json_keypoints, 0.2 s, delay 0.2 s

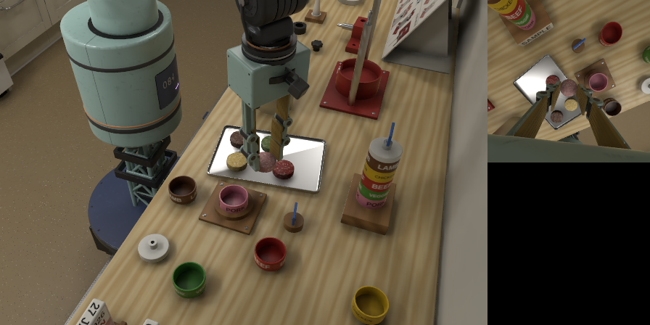R 520 -304 97, 1 2 -100, -60 -80 -2, 44. Camera 702 -941 734, -24 66 -71, 94 34 1
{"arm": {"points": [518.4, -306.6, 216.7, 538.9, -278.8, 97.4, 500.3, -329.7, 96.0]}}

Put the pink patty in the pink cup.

{"arm": {"points": [488.0, -377.2, 214.0, 508.0, -355.2, 93.9, 466.8, -399.2, 94.1]}}
